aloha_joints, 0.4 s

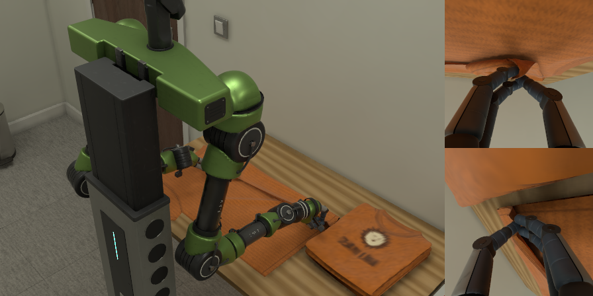R joints 0 -26 112 -51 -12 -118, 486 -237 818, 64 1 -77, -74 26 -62, 0, tips 0 -6 146, 12 2 147, -12 6 147. L joints -11 -37 125 -56 -63 -44, 385 267 835, 74 1 -67, -1 100 0, 0, tips 0 3 146, 12 -7 147, -12 1 146. Torso joints 615. Base. Camera -701 -1036 2109, 55 60 -58, 74 -67 0
[-0.190, -0.653, 2.184, -0.983, -1.107, -0.776, 0.00, 0.000, 0.003, 0.146, 0.012, -0.007, 0.147, -0.012, 0.001, 0.146, 0.001, -0.451, 1.962, -0.883, -0.209, -2.058, 0.00, 0.000, -0.006, 0.146, 0.012, 0.002, 0.147, -0.012, 0.006, 0.147, 0.615, 0.000, 0.000, 0.000]

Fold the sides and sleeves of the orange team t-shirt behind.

[-0.190, -0.656, 2.176, -0.990, -1.099, -0.763, 0.00, 0.000, -0.026, 0.127, 0.012, 0.017, 0.134, -0.012, 0.021, 0.134, 0.002, -0.452, 1.961, -0.906, -0.207, -2.033, 0.00, 0.000, 0.023, 0.127, 0.012, -0.020, 0.134, -0.012, -0.018, 0.134, 0.615, 0.000, 0.000, 0.000]
